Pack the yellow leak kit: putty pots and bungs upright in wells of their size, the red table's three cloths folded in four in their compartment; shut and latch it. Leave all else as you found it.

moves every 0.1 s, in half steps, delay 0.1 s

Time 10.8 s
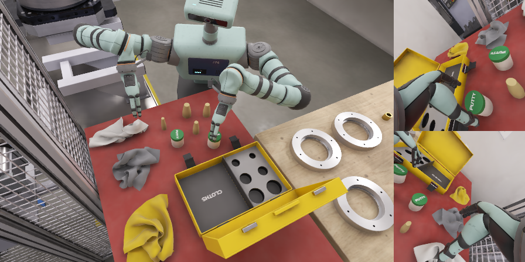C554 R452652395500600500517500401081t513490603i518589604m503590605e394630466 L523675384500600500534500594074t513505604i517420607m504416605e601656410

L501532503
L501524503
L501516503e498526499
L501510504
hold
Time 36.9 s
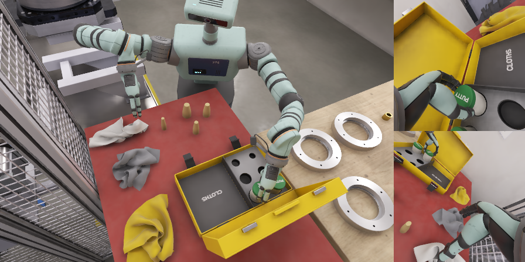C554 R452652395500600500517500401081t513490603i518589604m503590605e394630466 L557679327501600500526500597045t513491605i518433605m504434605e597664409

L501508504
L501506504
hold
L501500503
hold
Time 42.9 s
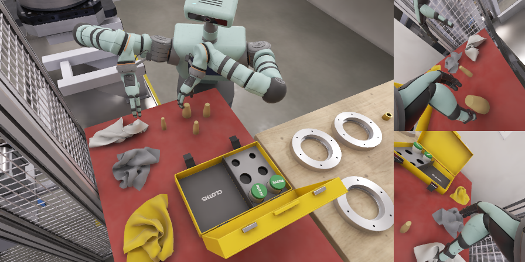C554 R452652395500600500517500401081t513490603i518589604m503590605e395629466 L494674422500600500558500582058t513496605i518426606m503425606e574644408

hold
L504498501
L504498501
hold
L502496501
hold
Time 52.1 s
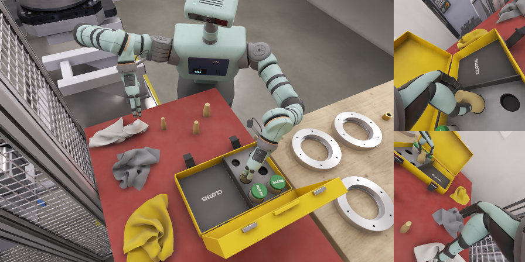C554 R452652395500600500517500401081t513490603i518589604m503590605e394630466 L549679342501600500551500586023t513482604i518445606m504447606e602671412

L501512503
L501510504
L501506504
L501502503
L501500503
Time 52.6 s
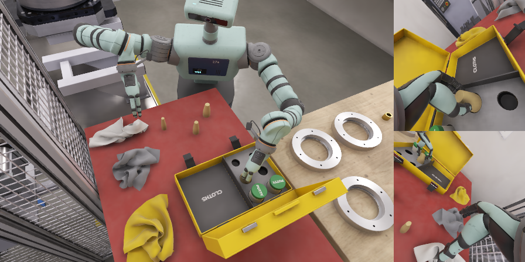C554 R452652395500600500517500401081t513490603i518589604m503590605e394630466 L549682343501600500550500586023t513482604i518445606m504447606e602673412

hold
hold
Lt500491499i499506499m500503499
Lt500497500i500502500m500501500
Lt500501500i500499500m500499500
Lt500501500i500498500m500498500
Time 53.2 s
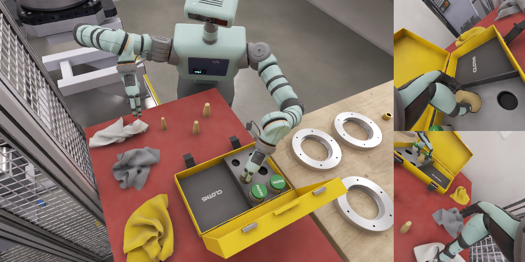C554 R452652395500600500517500401081t513490603i518589604m503590605e394630466 L549682343501600500550500586024t513483605i518445606m504447606e602674412

Lt500502500i500498500m500498500
Lt500502500i500497500m500497500
Lt500505500i500493500m500493500
Lt500508500i500490500m500488500
Lt500505500
Lt500501500
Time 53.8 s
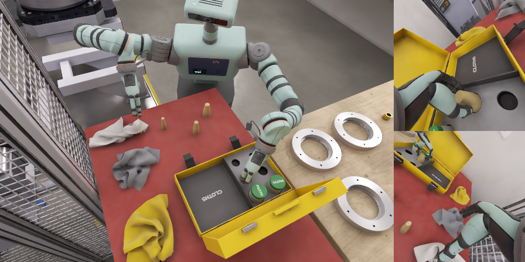C554 R452652395500600500517500401081t513490603i518589604m503590605e394630466 L549682343501600500550500586040t513489605i518436606m504437606e602674412

Lt500499500
hold
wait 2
L501480503
L501462503
L501444504
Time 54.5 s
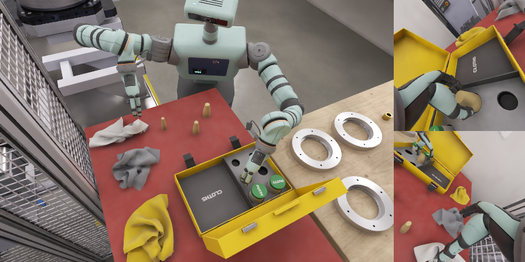C554 R452652395500600500517500401081t513490603i518589604m503590605e394630466 L549680343500600500550500586044t513489605i518433606m504432606e602671411

L496432511
L486440537
L475456565
L470476581500502500500e515500505
L468490588502504501500
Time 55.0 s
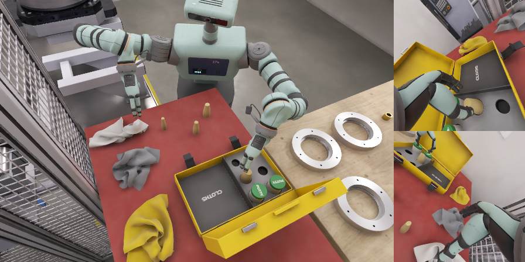C554 R452652395500600500517500401081t513490603i518589604m503590605e394630466 L545666352501600499550500586044t513489605i518433606m504432606e604664412

L465498590502504501500
L465498590
L464498592502504501500
L464498592
L464498592502504501500e498482499
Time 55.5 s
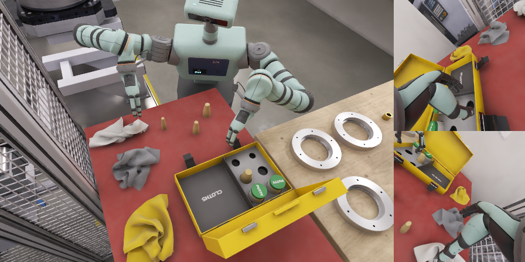C554 R452652395500600500517500401081t513490603i518589604m503590605e394630466 L535666376501600499553501585044t513489605i518433606m504432606e608660413

L464498592e492480498
L463498591502504501500e489472496
L464496592e483466495
L464498592504504501500
L465498590
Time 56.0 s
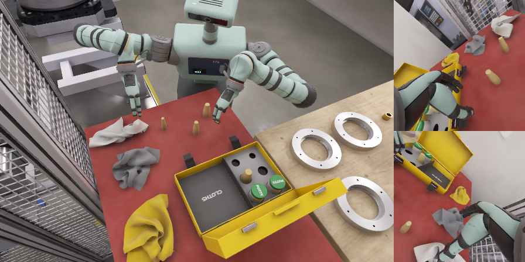C554 R452653395500600500517500401081t513490603i518589604m503590605e395630466 L525666400501600499555501583044t513489605i518433606m504432606e605651412

L465496590502504501500
L466500588e460460494
L474516569
L484532543502502501500
L494534519
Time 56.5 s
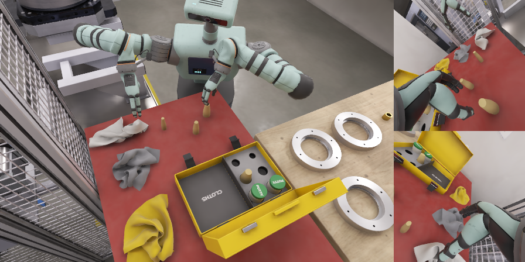C554 R452652395500600500517500401081t513490603i518589604m503590605e395630466 L516669421500600499557500582044t513489605i518433606m504432606e596642411

L500530506
L503516503
hold
hold
hold
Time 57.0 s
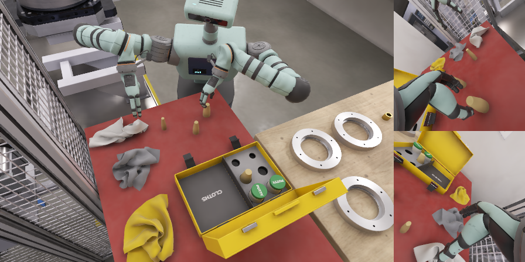C554 R452652395500600500517500401081t513490603i518589604m503590605e395630466 L516674422500600500557500582044t513489605i518433606m504432606e596645410

L501504503
L501512503
L503520503e499528496
L503524503e500534494
L503526503
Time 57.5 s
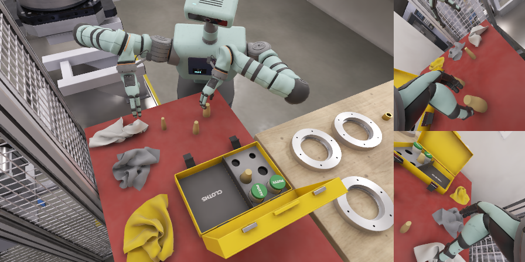C554 R452652395500600500517500401081t513490603i518589604m503590605e395630466 L516678422500600500557500582044t513489605i518433606m504432606e596649410

L501524503
L501518503
L501512503
hold
hold
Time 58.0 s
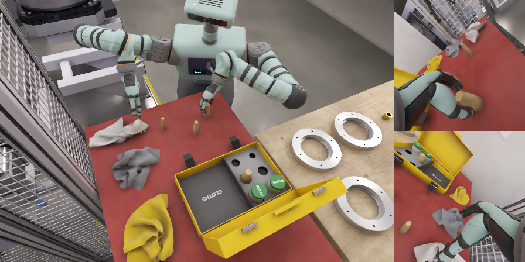C554 R452652395500600500517500401081t513490603i518589604m503590605e395630466 L516684422500600500557500582044t513489605i518433606m504432606e596653409

hold
Lt500494500i499506500m500506500
hold
Li500506500m500506500
Lt500495499i500507499m500506499
Lt500495500i500507500m500506500
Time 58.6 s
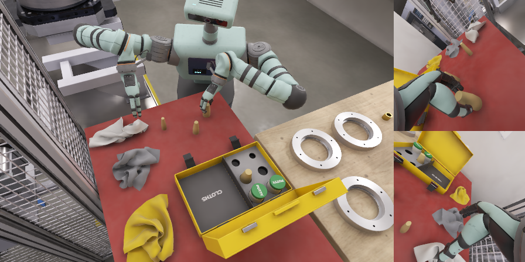C554 R452652395500600500517500401081t513490603i518589604m503590605e395630466 L516684422500600500557500582033t513484605i518439606m504438606e596653409

Li500507500m500506500
Lt500496500i500505500m500505500
Lt500496500i500507500m500506500
Lt500500499i500502500m500506500
Lm500506500
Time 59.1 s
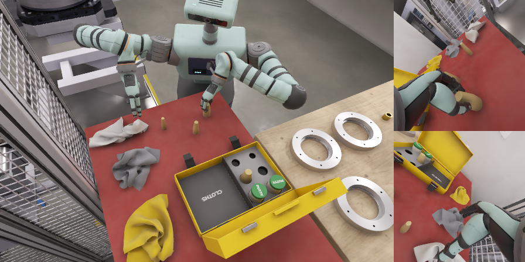C554 R452652395500600500517500401081t513490603i518589604m503590605e395630466 L516684422500600500557500582021t513480605i518446606m504447606e596653409

Lt500495499i500505498m500501499
Lt501489499i500507498
Lt501488498
Lm500502499
Lt501491498i499507498
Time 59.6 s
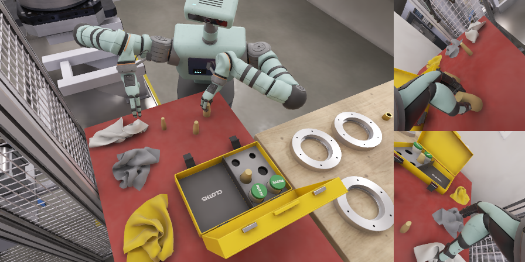C554 R452652395500600500517500401081t513490603i518589604m503590605e395630466 L516684422500600500557500582019t513479605i518447606m504447606e596653409

hold
hold
hold
hold
L504500501
Lt501491498i499508498
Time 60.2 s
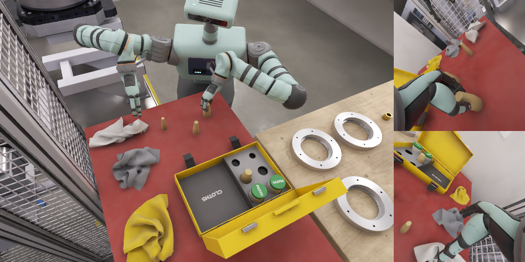C554 R452652395500600500517500401081t513490603i518589604m503590605e395630466 L516684422500600500557500582019t513479605i518447606m503448605e596653409

Lt501490498
Lt501489497i499509497
Lt501488497i500510497m500503499
L501496503
L501484503
L501470503
L501452503
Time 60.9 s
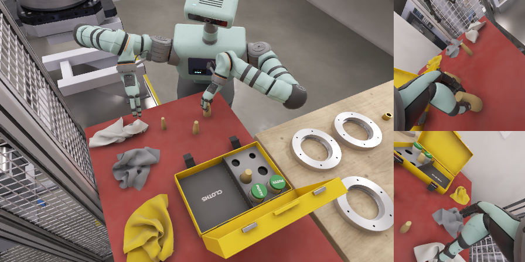C554 R452653395500600500517500401081t513490603i518589604m503590605e395630466 L516682422500600500557500582019t512479604i518448606m503448605e596650410

L503436503e502464507
L504426501
L508424494
L521442473500498500500
L537466451500496500500
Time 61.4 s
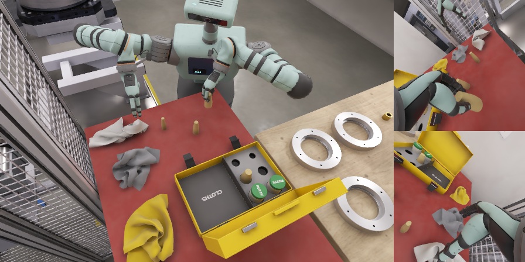C554 R452652395500600500517500401081t513490603i518589604m503590605e395630466 L517665421500600500557500582019t512479604i518448606m503448605e599639413

L547486439500494500500e544540506
L548496436498494499500
L548498436498494499500
L548498436498494499500
L547498437498494499500
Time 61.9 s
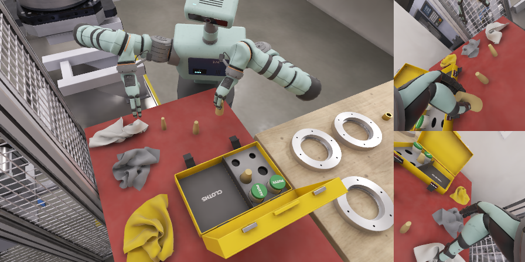C554 R452652395500600500517500401081t513490603i518589604m503590605e394630466 L529662403500600500553500585019t512479604i518448606m503448605e611649415

L545498437500494500500e523538507
L546498435500494500500t503488498e517538505
L548500436498494499500e515536505
L548500436498494499500
L545498437498494499500
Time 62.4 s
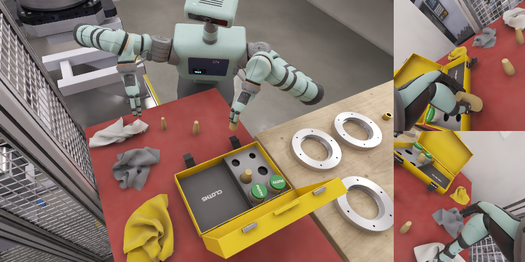C554 R452653395500600500517500401081t513490603i518589604m503590605e395630466 L542663385500600501549499587018t513479605i518448606m503448605e616657418

L545496437498494499500
L547498437498494499500
L545498437498494499500e493524496
L545498437498494499500e487522494
L545498437498494499500e487516494
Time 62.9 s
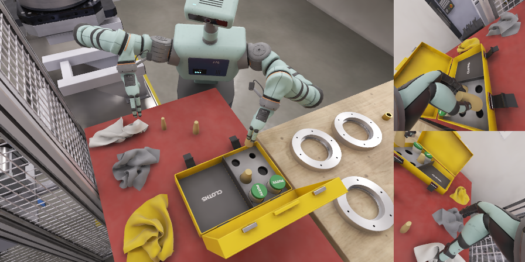C554 R452652395500600500517500401081t513490603i518589604m503590605e394630466 L555663367500600501544499590018t513479605i518448606m503448605e617662418

L545500437498492499500e486514491
L539514443
L532530452498496499500
L519540473
L506546494
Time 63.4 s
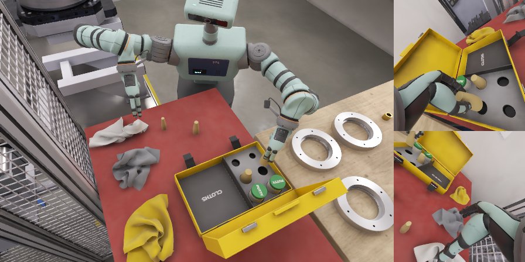C554 R452652395500600500517500401081t513490603i518589604m503590605e395630466 L566668351500600501540499592018t513479605i518448606m503448605e615668417

L501538503
L499526504
L499512504
hold
hold
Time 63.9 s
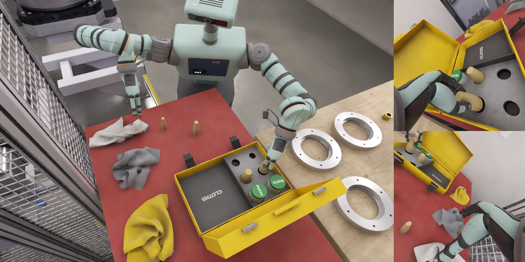C554 R452652395500600500517500401081t513490603i518589604m503590605e395630466 L566676351500600500540500592018t513479605i518448606m503448605e616673418

hold
hold
hold
L499496502t501488497
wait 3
L501498503
L501502503
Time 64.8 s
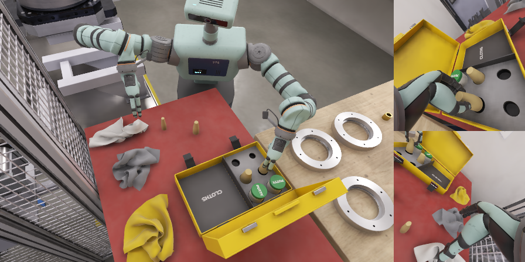C554 R452652395500600500517500401081t513490603i518589604m503590605e395630466 L566676351500600500540500592018t513479605i518448606m503448605e616672418

L501506503
L499510502
L499512502
L501514503
L501512503
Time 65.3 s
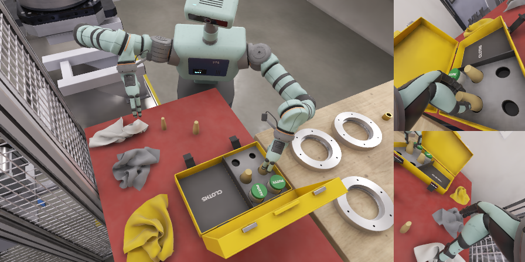C554 R452652395500600500517500401081t513490603i518589604m503590605e395630466 L566680350500600500540500592018t513479605i518448606m503448605e617675419

L501508503
L499506502
L499504502
hold
hold
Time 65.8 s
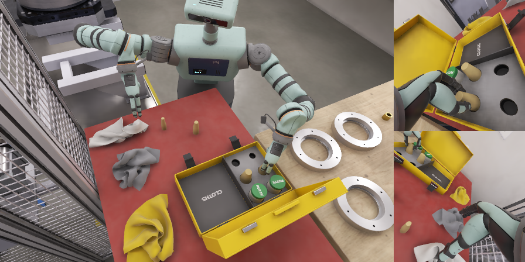C554 R452652395500600500517500401081t513490603i518589604m503590605e395630466 L566682350500600500540500592018t513479605i518448606m503448605e617676419

hold
Lt501494499i499505499m500501500
Lt499500500i500501500m500501500
Lt500501500i500499500m500499500
L501498503t500502500i500498500m500498500
Lt500502500i500498500m500497500
Lt500502500i500497500m500497500
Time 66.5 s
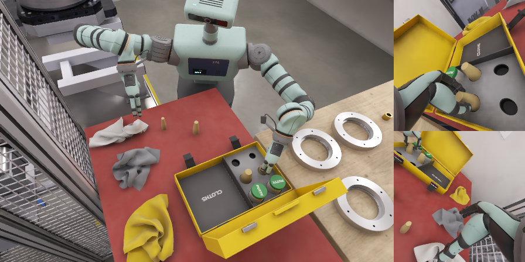C554 R452652395500600500517500401081t513490603i518589604m503590605e395630466 L566682350500600500540500592024t512482605i518445606m503446606e617676419

Lt500507499i500490499m500491499
Li500490499m500490499
Lt500503500m500492500
Li499497500
hold
hold
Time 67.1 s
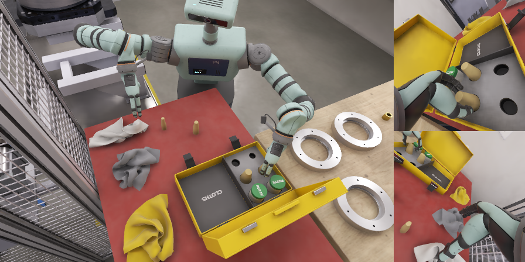C554 R452652395500600500517500401081t513490603i518589604m503590605e395630466 L566682350500600500540500592038t512486605i517435606m503436605e617676419

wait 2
L501482503
L501464503
L499446504
L493436508e483464486
L476440522e481468486
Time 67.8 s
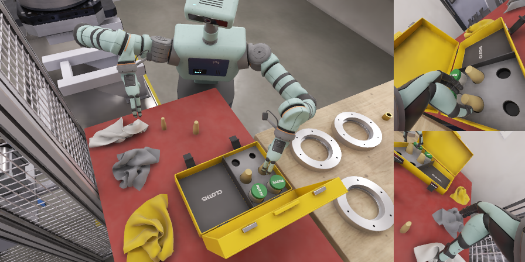C554 R452652395500600500517500401081t513490603i518589604m503590605e394630466 L566674351500600500540500592038t512486605i517435606m503436605e615670417

L457452537500502500500
L443472547500504500500
L435486553
L432496556500504500500
L432498556
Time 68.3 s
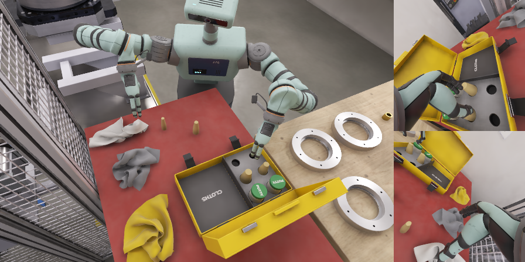C554 R452652395500600500517500401081t513490603i518589604m503590605e395630466 L552666361501600500541500591038t512486605i517435606m503436605e612664415

L430496555501504503500
L430496555501506503500e467494485
L432498556e463492484
L432498554500504500500e463486486
L432496554500506500500e459484485
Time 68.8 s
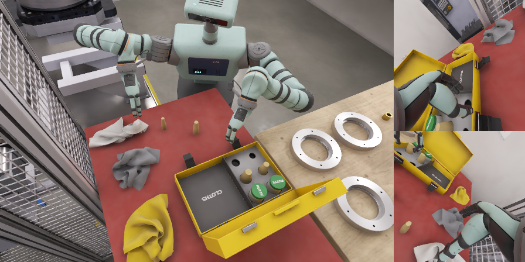C554 R452653395500600500517500401081t513490603i518589604m503590605e395630466 L532666376500600500545500589038t512486605i517435606m503436605e604659411

L434496556e456482486
L434498556501504503500
L432496556501504503500
L432496554500504500500
L437500551500504500500
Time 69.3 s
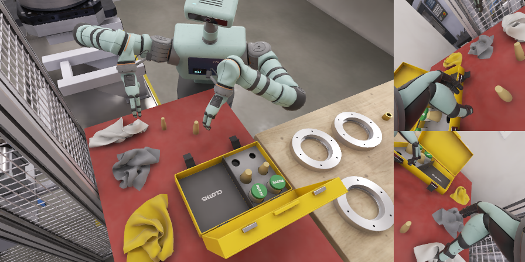C554 R452652395500600500517500401081t513490603i518589604m503590605e394630466 L513666391500600500548500588038t512486605i517435606m503436605e591652408

L454516540e461510492
L476532524501502503500
L493534510
L501528504500502500500
L501514503
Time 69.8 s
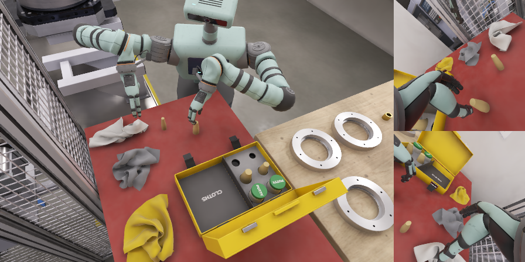C554 R452653395500600500517500401081t513490603i518589604m503590605e395630466 L504673398500600500550500587038t512486605i517435606m503436605e585655407

L501502503
hold
hold
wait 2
L504496501
hold
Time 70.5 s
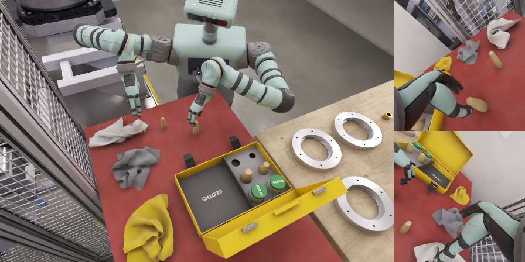C554 R452652395500600500517500401081t513490603i518589604m503590605e395630466 L504674398501600500550500586038t512486605i517435606m503436605e585656407

hold
L503504503
L503512503
L503520503
L503524503
L501526503
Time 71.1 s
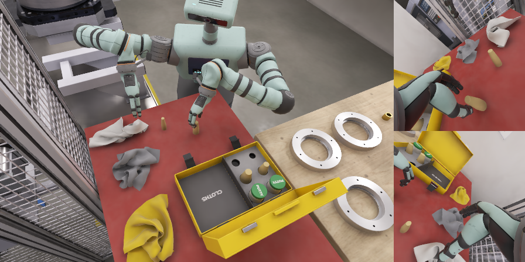C554 R452652395500600500517500401081t513490603i518589604m503590605e395630466 L504678398500600500550500586038t512486605i517435606m503436605e586659407

L501524503
L503518503
L504510501
hold
L501500503
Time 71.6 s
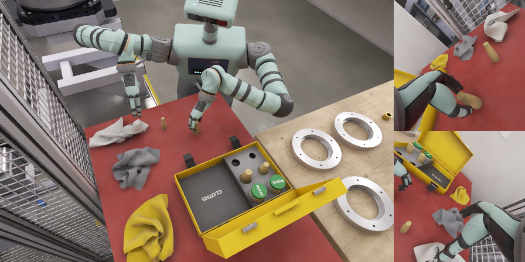C554 R452652395500600500517500401081t513490603i518589604m503590605e395630466 L504684398500600500550500586038t512486605i517435606m503436605e586663407

hold
hold
Lt500495500i500504500m500503500
Lt500493500i500506500m500505500
Li500506500m500505500
Lt500494500i500506500m500505500
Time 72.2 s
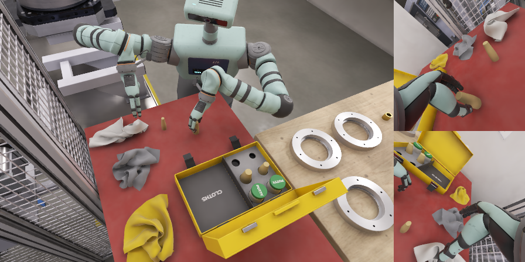C554 R452652395500600500517500401081t513490603i518589604m503590605e395630466 L504684398500600500550500586030t512482605i517439606m503439605e586663407

Lt500494500i500506500m500505500
Lt500494500i500507500m500505500
Lt500495500i500507500m500505500
Lt500499500i500503500m500505500
Lt500499499i500501499m500505500
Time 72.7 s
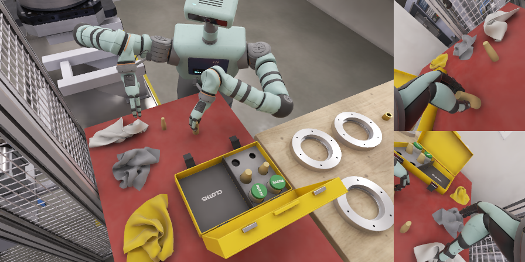C554 R452652395500600500517500401081t513490603i518589604m503590605e395630466 L504684398500600500550500586017t512476605i518446606m503446605e586663407

Lm500506500
Lm500506500
Lt501495499i500503499m500501499
Lt501490498i500506499
Lm500500499
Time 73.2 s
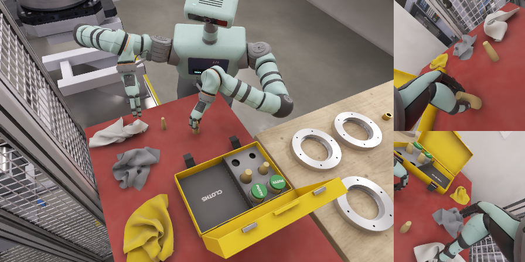C554 R452652395500600500517500401081t513490603i518589604m503590605e395630466 L504684398501600500550500586015t513477605i518447605m503451606e586663407

Lm501502499
Li500506498
hold
hold
L501484503e496502499
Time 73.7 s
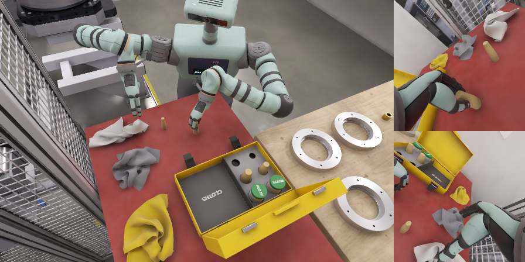C554 R452652395500600500517500401081t513490603i518589604m503590605e395630466 L504684398500600500550500586014t513475605i518447605m504450605e586663407

L501468503
L501452503
L503440503
L504430501
L507428498e499458504
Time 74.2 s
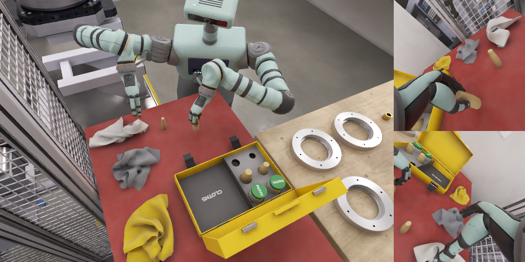C554 R452652395500600500517500401081t513490603i518589604m503590605e395630466 L504673398501600500550500586014t513475605i518447605m504450605e585653407

L520440483e511480504
L536458465e524500503
L549480453
L554494448t501491497i499507498m500503498
L554498448t501490497
